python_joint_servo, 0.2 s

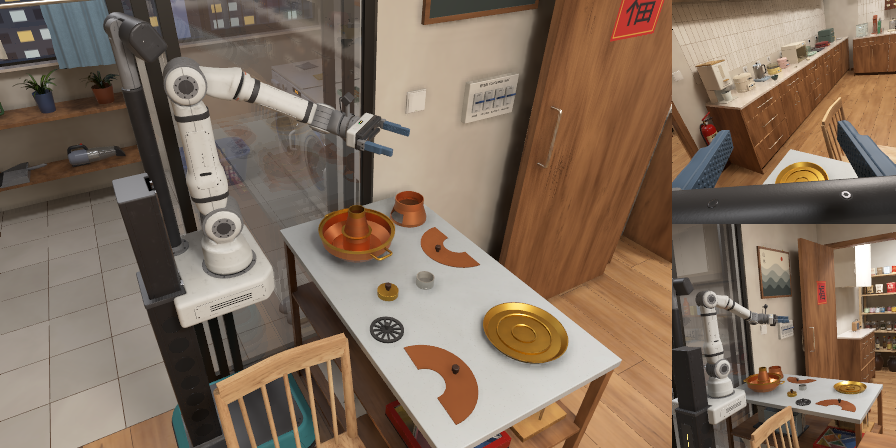R joints 9 -9 128 -108 50 -50, 495 -236 533, 55 -83 -10, -84 -53 -12, 97. Torso joints 578. Base. Camera -158 -1188 1059, 37 74 -56, 89 -46 -2
arm.servo_j([0.160, -0.156, 2.228, -1.881, 0.881, -0.873])
arm.gripper.move(0.097)
torso.move(0.578)
base.move(0.000, 0.000, 0.000)

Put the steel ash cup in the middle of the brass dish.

arm.servo_j([0.183, -0.091, 2.252, -1.916, 0.813, -0.820])
arm.gripper.move(0.084)
